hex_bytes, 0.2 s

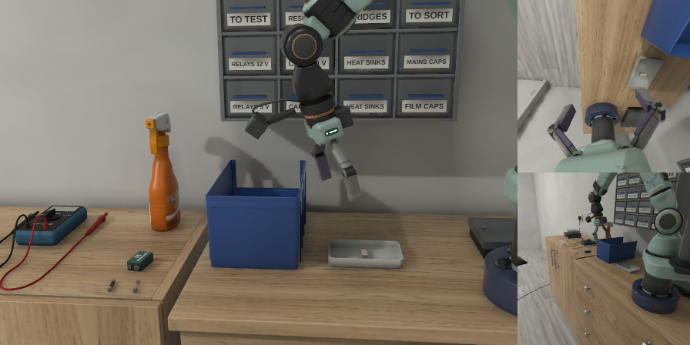R 105 233 752, 26 96 7, -26 0 97, 92. Camera 403, -1 27 96, 100 2 0

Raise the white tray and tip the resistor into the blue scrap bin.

72C9AD97685D72F8FD000
